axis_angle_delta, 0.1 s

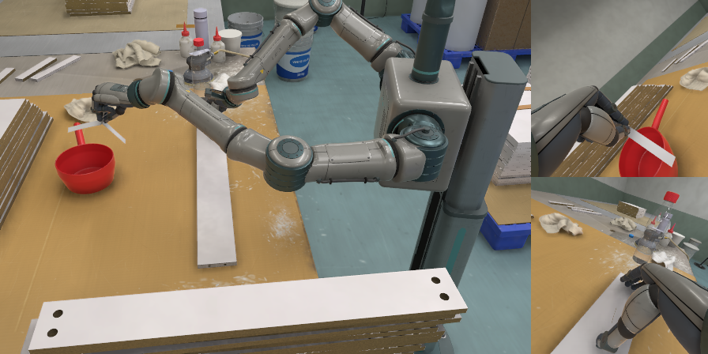R 627 -153 29, 36 12 -93, 42 -91 5, 93, tips 15 -10 122, 21 103 119, 4 105 123, -12 106 119, -28 102 98. L 821 109 188, 52 -5 -85, -84 13 -53, 0, tips 17 -39 123, 23 -48 119, 8 -50 124, -8 -28 64, -17 -31 57. Camera 287 1071 766, 10 -79 -60, -99 -13 1

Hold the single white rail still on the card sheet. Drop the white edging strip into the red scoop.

right position: 0.1 -0.1 -0.4; rotation: -0.97 -0.15 -0.16 0.8; thumb: -0.1 0.1 0.0; ring: 0.0 0.0 0.0
left position: 1.2 0.2 -0.1; rotation: -0.10 -0.29 0.95 3.7; gripper: 0.0; thumb: 0.0 -1.8 -0.8; index: -0.1 0.4 -0.1; middle: -0.3 1.0 -0.5; ring: 0.0 0.0 -0.1; little: 0.0 0.1 0.2
